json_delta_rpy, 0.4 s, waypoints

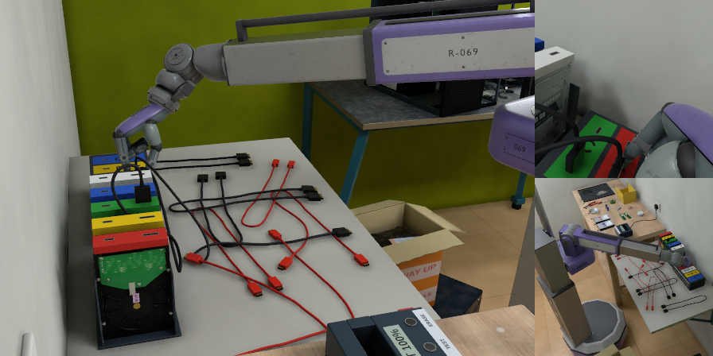R 598 -531 105, 13 35 -93, 96 -28 2, 0, tips 16 34 121, 16 66 123, 7 33 70, -8 29 63, -17 31 56. Base. Camera 1006 476 604, -52 -74 -43, -82 57 2

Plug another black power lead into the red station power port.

{"arm": {"position": {"x": -2.2, "y": 1.0, "z": -4.8}, "rotation": {"roll": 0.1, "pitch": 0.1, "yaw": 0.0}, "thumb": {"thumb_x": 5.2, "thumb_y": 40.3, "thumb_z": -25.6}, "index": {"index_x": 9.0, "index_y": -46.2, "index_z": -24.0}, "middle": {"middle_x": 0.0, "middle_y": 0.0, "middle_z": -0.1}, "ring": {"ring_x": -0.5, "ring_y": -0.2, "ring_z": -0.1}, "little": {"little_x": 0.9, "little_y": 0.1, "little_z": 0.8}}, "base": {"forward": -0.1, "left": 0.1, "turn_left": 0.0}}
